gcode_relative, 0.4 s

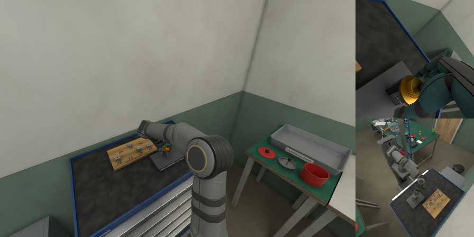R 489 -156 81, 0 0 -100, 18 -98 0, 41, tips 12 3 104, 13 76 105, 5 36 62. Base. Camera 13 107 605, 69 -49 -53, -58 -82 0

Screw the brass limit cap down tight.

G91 G1 X0.0 Y-1.0 Z-0.5 A0.0 B0.0 C34.0 S40.8
